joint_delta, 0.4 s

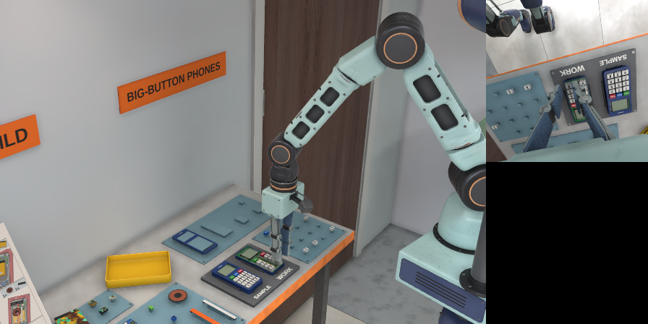R joints -46 29 -12 118 11 34 17, 374 248 52, 0 0 -100, -18 98 0, 22. Torso joints 352. Base. Camera -467 1121 898, 67 -59 -44, -66 -75 0

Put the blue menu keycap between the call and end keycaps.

R588529499421498551422500 B500500500
